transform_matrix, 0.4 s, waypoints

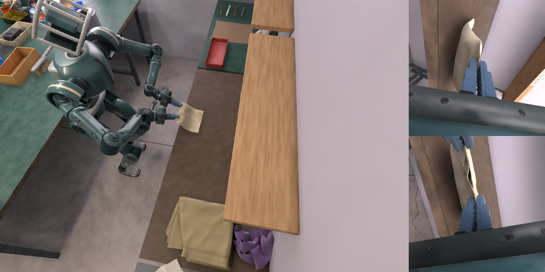R 520 -50 853, 91 30 -27, 28 1 96, 3. L 517 40 854, 94 -17 -28, 29 2 96, 4. Base. Camera 814 -810 1929, -9 52 -85, 99 17 0
right matrix: -0.293 0.282 0.914 0.520 0.953 0.010 0.302 -0.050 0.076 0.959 -0.272 0.853; gripper: 0.003
left matrix: 0.161 0.291 0.943 0.517 0.985 0.019 -0.174 0.040 -0.068 0.957 -0.284 0.854; gripper: 0.004
base: 0.000 0.000 0.000

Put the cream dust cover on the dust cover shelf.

right matrix: -0.229 0.526 0.819 0.591 0.964 0.006 0.265 -0.051 0.135 0.850 -0.509 0.986; gripper: 0.004
left matrix: 0.169 0.535 0.828 0.592 0.978 0.013 -0.208 0.041 -0.122 0.845 -0.521 0.985
